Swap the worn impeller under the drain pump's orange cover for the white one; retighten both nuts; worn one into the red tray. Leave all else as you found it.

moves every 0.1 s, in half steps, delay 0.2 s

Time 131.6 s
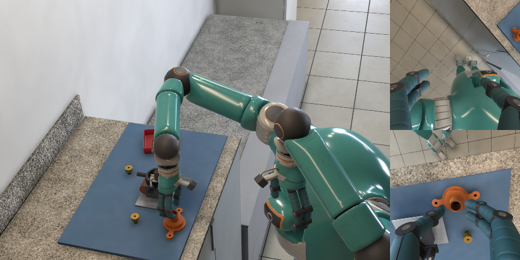C538 R471821567500600500462500407035t500473646i512525647m488525646e478758641 L542745490499600500460500592092t500555645i512446647m488446647e579724435

R500522500
R500514500
hold
R500500500
hold
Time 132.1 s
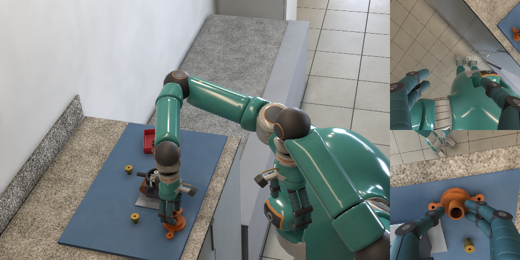C538 R471826567500600500463500407035t500473646i512525647m488525646e477761641 L542745490499600500460500592092t500555645i512446647m488446647e579724435

Rt500504500i500496500m500496500
Rt500505500i500495500m500495500
Rt500505500i500495500
Rt500505500i500495500m500495500
Rt500505500i500495500m500495500
Rt500501500i500499500m500499500
Rt500506498i500495499m500496499
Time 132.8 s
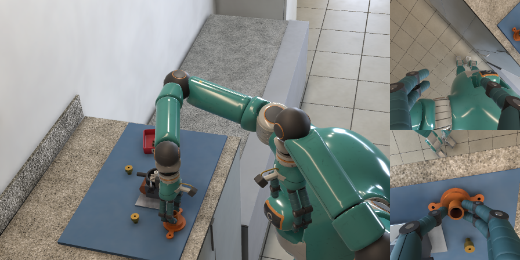C538 R471826567500600500463500407023t500480646i512519647m488519646e477761641 L542745490499600500460500592092t500555645i512446647m488446647e579724435

Rt500511495i500491496m500493497
R500498500t500514495i500489496m500491497
R500480500t500512495
R500458500t500513495i500488496m500490497
R500434504
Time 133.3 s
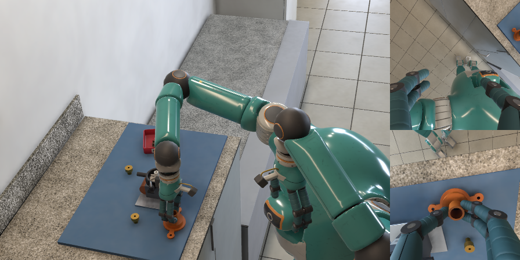C538 R471826567500600500463500407018t500482645i512518646m488517646e477761641 L542746490499600500460500592092t500555645i512446647m488446647e579724435

R496414511500502500500i500489496m500491497
R492404523
R486404538501502498500t500512496i500490497m500492497e527458525
R475416557e534468537
R468432574500502500500
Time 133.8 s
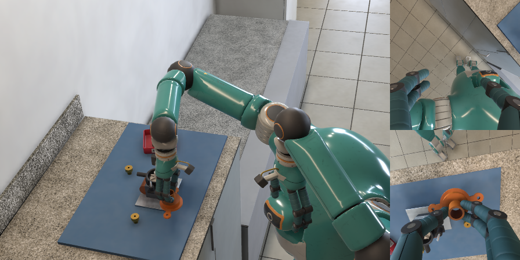C538 R469805570500600500462500408017t500483645i512517646m488516646e480754643 L542745490499600500460500592092t500555645i512446647m488446647e579724435

R463456587500504500500
R459478594t500510496
R463498587i500490497m500493498
R469510575502502501500i500491497
R477516553t500509497 L500500500
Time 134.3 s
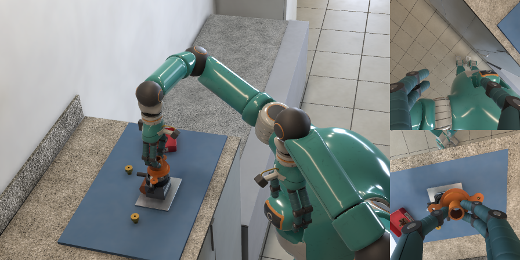C538 R460792592500600500460500408017t500483645i512518646m488516646e491750656 L542745490499600500460500592092t500555645i512446647m488446647e578724435

R484514532
R491510516
Rm500494498
hold
hold
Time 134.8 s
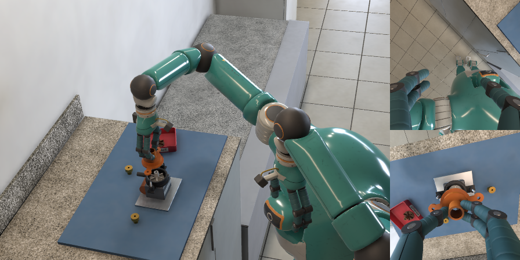C538 R455795602500600500459500409018t500482645i512518646m488517646e497751663 L542745490499600500460500592092t500555645i512446647m488446647e578724435

Rt500509497i500492497
R503502499
R506510497500504500500t500508497
R510522494500510500500
R509530496
R505532498500504500500
R501530498
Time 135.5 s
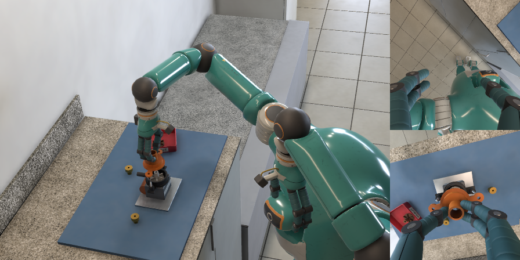C538 R457797602500600500456500410018t500482645i512517646m488517646e497751663 L542745490499600500460500592092t500555645i512446647m488446647e578724435

R501526498
R500522500
R500520500
R500520500
R500518500
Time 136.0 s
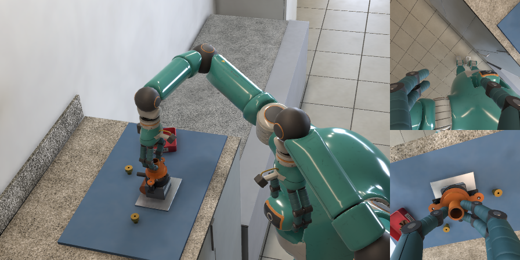C538 R457805601500600500454500411018t500482645i512517646m488517646e498753664 L542745490499600500460500592092t500555645i512446647m488446647e578724435

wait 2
Rt500511496i500491497m500493498
Rt500510497i500492498m500494498
Rt500507497i500494498m500495498
Rt500502499i500498499m500498499
Rt500499500i500501500m500501500
Rt500498500i500502500m500502500
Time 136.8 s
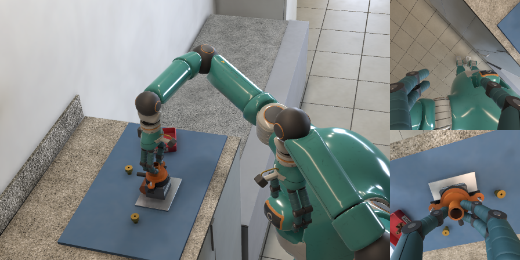C538 R457808601500600500454500411018t500482645i512517646m488516646e498753664 L542746490499600500460500592092t500555645i512446647m488446647e578724435

Rt500497500i500503500m500503500
Rt500496500i500504500m500504500
Rt500495500i500505500m500505500
hold
Rm500503500
hold
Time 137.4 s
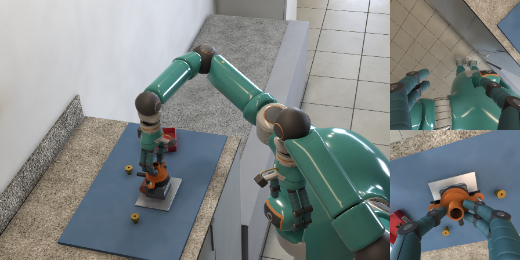C538 R457808601500600500454500411029t500476645i512523646m488522646e498753664 L542745490499600500460500592092t500555645i512446647m488446647e578724435

R500498500
R500484500
R498470499
R494466490500490500500
R487472474500476500500
R471486449500456500500e455498458
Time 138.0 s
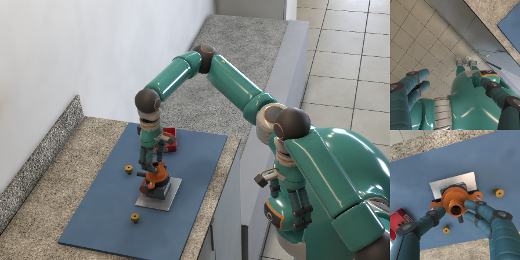C538 R457805601500600500454500411032t500475645i512524646m488524646e498753664 L542745490499600500460500592092t500555645i512446647m488446647e578724435

R458502428500438500500e440504439
R453514416500428500500e434512426
R455528417500424500500
R458540424499424502500
R464556434501426503500
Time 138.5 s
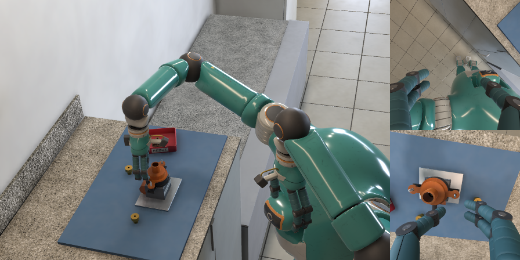C538 R449803587501600500498500400032t500475645i512524646m488524646e485754651 L542746490500600500460500592092t500555645i512446647m488446647e578724435

R472562452501434503500
R482560471500444500500
R492548486500460500500
R497534496499474502500
R501518498499486502500
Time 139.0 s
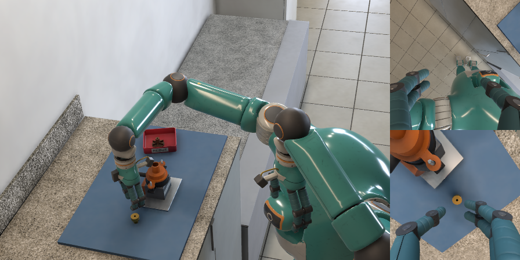C538 R440817571501600500558500418032t500475645i512525646m488524646e475762637 L542746490499600500460500592092t500555645i512446647m488446647e578724435

hold
hold
hold
R502516501e500498500
R503530502
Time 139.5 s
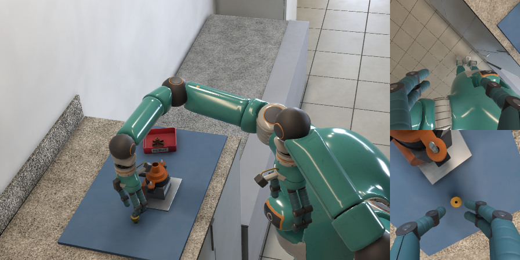C538 R440821571500600500568500426032t500475645i512525646m488524646e474765637 L542745490499600500460500592092t500555645i512446647m488446647e578724435

R503532502
R502528501
R500524500
R500520500
R500512500
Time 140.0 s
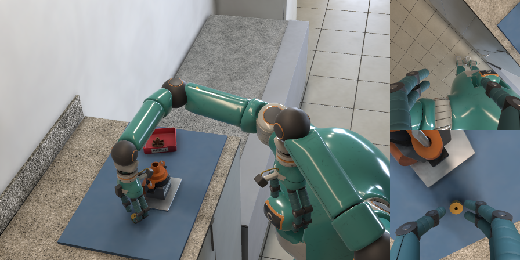C538 R441828571500600500567500426032t500475645i512525646m488524646e474766638 L542745490499600500460500592092t500555645i512446647m488446647e578724435

hold
hold
Rt500504500i500496500m500497500
Rt500507500i500493500m500494500
Rt500505499i500496500m500497500
Rt500502500i500498500
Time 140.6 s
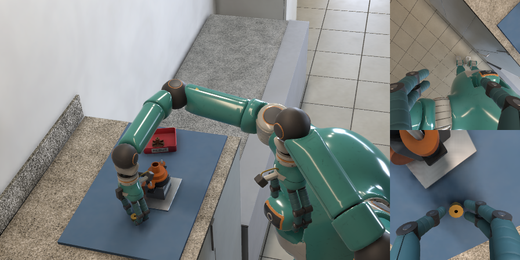C538 R441830571500600500567500426029t500477645i512523646m488523646e474767638 L542745490499600500460500592092t500555645i512446647m488446647e578724435

Rt500504500i500495500m500496500
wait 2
Ri500499499m500500501
Rt500509496i500493497m500495498
Rt500517493i500487495m500488496
R500498500500498500500t500520491i500484494m500485494
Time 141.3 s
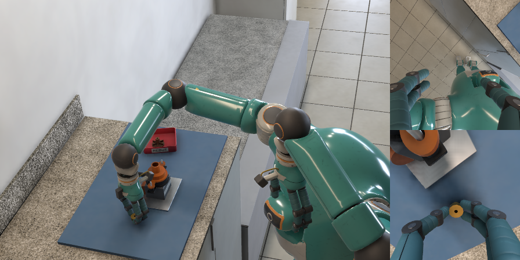C538 R441830571500600500567500426018t500482646i512517647m488518646e474767637 L542745490499600500460500592092t500555645i512446647m488446647e578724435

R500480500500492500500i500484494
R502456501500480500500t500516493i500485495m500487495
R505430507500452500500t500512495i500488496m500490496
R512412516500422500500m500489496
R525406533500404500500t500514494i500487495m500488496
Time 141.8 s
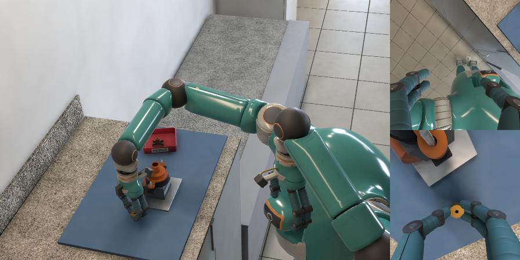C538 R441828571500600500571500429014t500485644i512516646m488516646e475766638 L542745490499600500460500592092t500555645i512446647m488446647e578724435

R536412546501400498500t500516493i500485495m500487495e530460540
R543432554503408499500
R543452554502420501500
R535472545500440500500
R524484532501460498500t500515493i500486494
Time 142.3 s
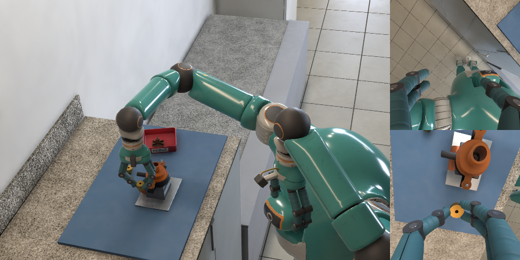C538 R447805579500600500600500498014t500485645i512516646m488516646e481757646 L542745490499600500460500592092t500555645i512446647m488446647e578724435

R512494516501480498500t500515494i500487495m500488496
Rt500514494
hold
Rm500489496
R500502500500498500500
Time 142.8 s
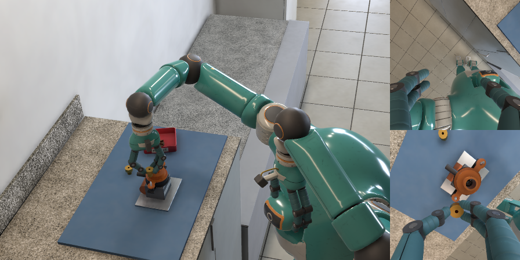C538 R454799588500600500593500538014t500485645i512516647m488516646e486755653 L542746490499600500460500592092t500555645i512446647m488446647e578724435

R497514501500486500500
R496528503500476500500
R496530503500480500500t500513494i500488495
R499524502
R500520500t500511496i500490496m500491497
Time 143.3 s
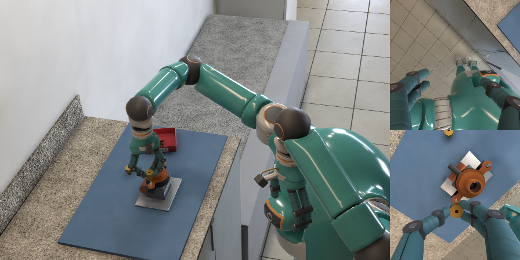C538 R453802588500600500589500546014t500485645i512516647m488516646e486756653 L542745490499600500460500592092t500555645i512446647m488446647e578724435

R500518500t500509497i500492497m500493498
R500516500i500491497m500492497
R500516500t500510496
R500510500
hold
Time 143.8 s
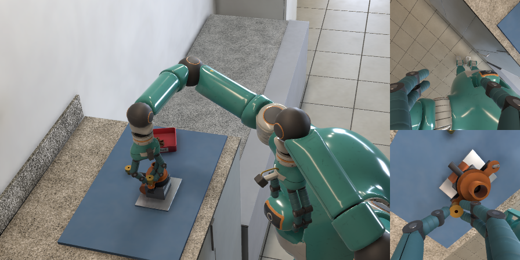C538 R453809588500600500587500549015t500484645i512516646m488516646e486758654 L542745490499600500460500592092t500555645i512446647m488446647e578724435

Rt500511495i500490496
Rt500513495i500489496m500491497
R498502499500506500500t500515494i500487495m500489496
R500502500500544500500t500516493m500488495
R500502500500584500500
R500502500498602499500e505490503
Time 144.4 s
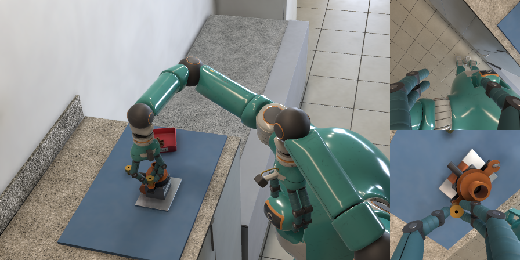C538 R453809588500600500590500545014t500485645i512516646m488516646e486758654 L542746490499600500460500592092t500555645i512446647m488446647e578724435

R502502501498608499500
R500502500500608500500
R500502500500606500500i500487495
R500502500500608500500m500488496
R501502498498608499500
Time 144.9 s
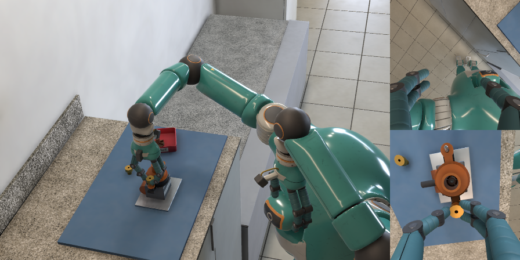C538 R453809589500600500588500453014t500484645i512515646m488516645e487757655 L542745490499600500460500592092t500555645i512446647m488446647e578724435

R501502498498608499500e503492502
R501502498500606500500
R501502498500606500500
R501502498500608500500
R501502498498608499500
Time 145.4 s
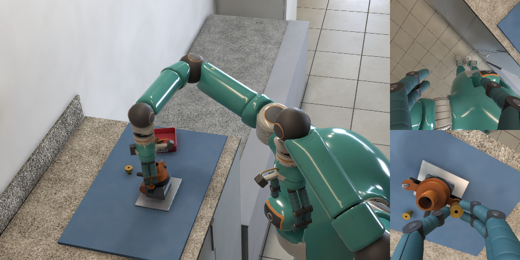C538 R454809589500600500509500400014t500484645i512515646m488515646e488756655 L542746490499600500460500592092t500555645i512446647m488446647e578724435

R499502497498606499500e503492502
R499502497500606500500
R499502497500608500500
R499502497500608500500
R499502497498608499500
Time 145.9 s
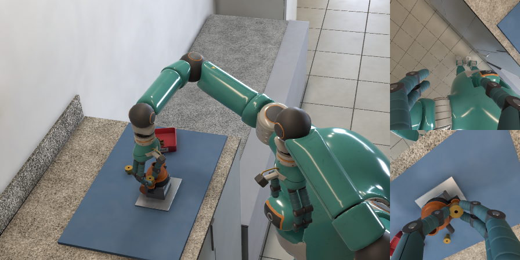C538 R454809589500600500428500430014t500484645i512515646m488515646e488755655 L542745490499600500460500592092t500555645i512446647m488446647e578724435

R497502496498608499500
R497502498500608500500e501490498
R497502498500606500500
R497502498500606500500
R497502498500608500500
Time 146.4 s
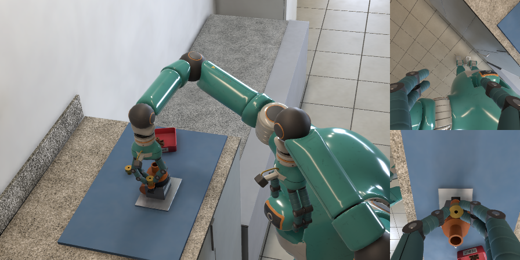C538 R454809588500600500403500523014t500484645i512515646m488515646e488754655 L542745490499600500460500592092t500555645i512446647m488446647e578724435

R498504499500600500500
R498502499499564502500
hold
R498502499500504500500
hold
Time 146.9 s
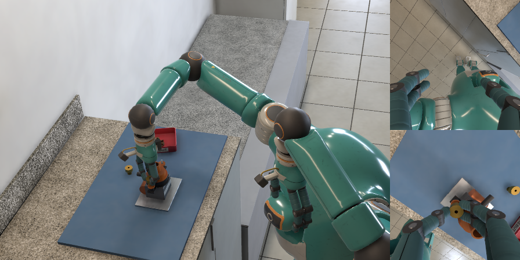C538 R454809588500600500455500589014t500484645i512515646m488516646e488753654 L542745490499600500460500592092t500555645i512446647m488446647e578724435

Rt500512495i500491497m500491497
Rt500504498i500497499m500497499
R500498500500492500500t500499500i500501500m500501500
R500486500500450500500t500498500i500502500m500502500
R500476500500408500500t500497500i500503500m500503500
R499480502500388500500t500496500i500503500m500504500e501494498
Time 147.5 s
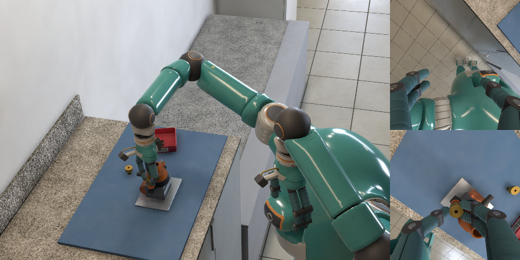C538 R454809588500600500450500586017t500482645i512517646m488517646e488753654 L542746490499600500460500592092t500555645i512446647m488446647e578724435

R501494503502384501500t500496500i500504500m500503500e501496498
R501500503502384501500t500497500
R501502503500384500500t500498500i500502500m500501500
R499502502500384500500m500501500
R499500502502384501500i500501500
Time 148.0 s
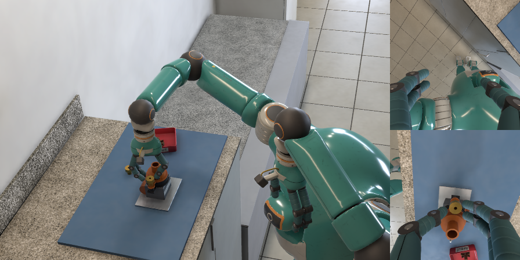C538 R454806588500600500400500500026t500478645i512521646m488521646e488753654 L542745490499600500460500592092t500555645i512446647m488446647e578724435

R499500502502382501500e497500496
R500500500502382501500
R498500499500384500500
R497500501501384498500
R497500501502384501500
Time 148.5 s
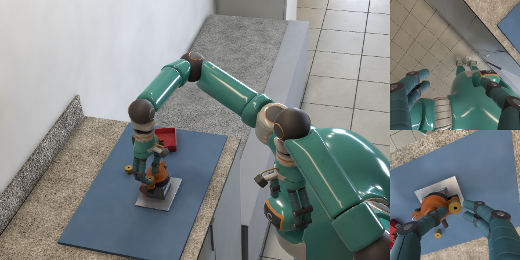C538 R454806589499600500444500417028t500477645i512522646m488522646e488754655 L542746490499600500460500592092t500555645i512446647m488446647e578724435

R498500499502384501500e500498500
R500502500502384501500
R498500499500384500500
R498500499500384500500
R498500499502384501500
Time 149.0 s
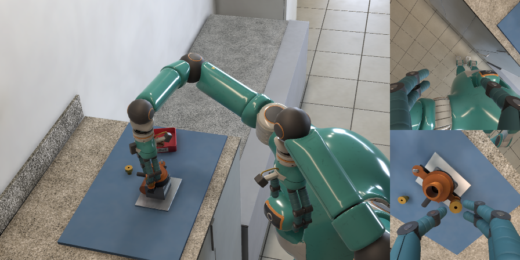C538 R453806589500600500556500417028t500477645i512522646m488522646e488755655 L542745490499600500460500592092t500555645i512446647m488446647e578724435

R501500498502382501500
R501502498500382500500e498504499
R501506498500384500500
R501510498502392501500
R501508498502432501500
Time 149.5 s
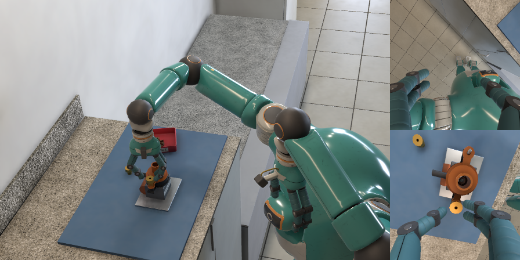C538 R453806588500600500599500511028t500477645i512522646m488522646e487757654 L542745490499600500460500592092t500555645i512446647m488446647e578724435

R498502499500476500500
R500500500500496500500
R500500500
Rt500503500i500496500m500497500
R499504502t500504500m500496500
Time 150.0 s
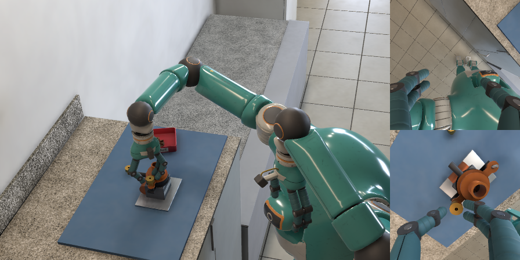C538 R453807588500600500587500550028t500477645i512522646m488522646e486758654 L542745490499600500460500592092t500555645i512446647m488446647e578724435

R501510503500502500500t500504500i500496500
R501508503500510500500t500504500i500496500m500496500
R500502500500524500500t500504500i500496500m500496500
R500500500500556500500t500499500i500496500m500496500e501492498
R499500502498588499500t500509497i500493498m500493498
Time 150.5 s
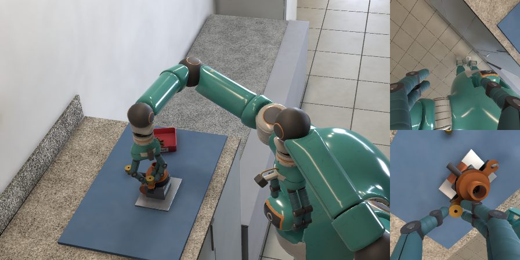C538 R453809588500600500589500545019t500481645i512517646m488518646e487759655 L542745490499600500460500592092t500555645i512446647m488446647e578724435

R499500502498602499500t500520491i500486494m500486494
R499500502500604500500t500526487i500482492m500482492
R500500500500604500500t500522489i500484493m500484493
R502500501500604500500t500517493i500486495m500486495e503490499
R502500501500604500500t500516493i500487495m500487495
